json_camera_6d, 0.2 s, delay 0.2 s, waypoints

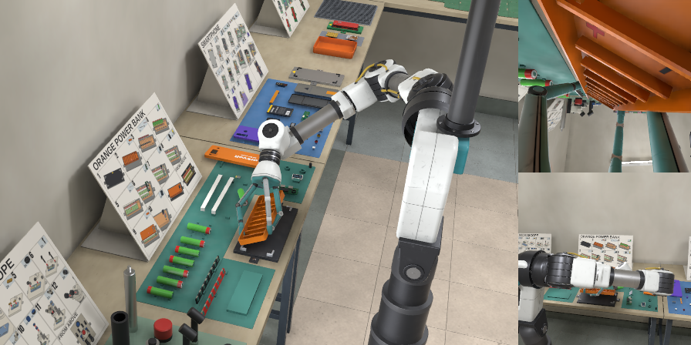R -6 162 1918, -16 91 -38, 85 -6 -52, 51, tips 0 -45 198, 10 6 194, 0 40 191. Base. Camera 1227, 6 -83 -55
{"arm": {"position": [-0.006, 0.162, 1.918], "rotation": [0.498, 0.406, 0.766, 0.852, -0.064, -0.520], "gripper": 0.051, "thumb": [0.000, -0.045, 0.198], "index": [0.010, 0.006, 0.194], "middle": [0.000, 0.040, 0.191]}, "base": [0.000, 0.000, 0.000]}

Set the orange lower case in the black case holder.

{"arm": {"position": [-0.005, 0.164, 1.919], "rotation": [0.499, 0.405, 0.766, 0.851, -0.062, -0.522], "gripper": 0.036, "thumb": [0.000, -0.019, 0.193], "index": [0.006, 0.005, 0.193], "middle": [0.002, 0.001, 0.188]}, "base": [0.000, 0.000, 0.000]}
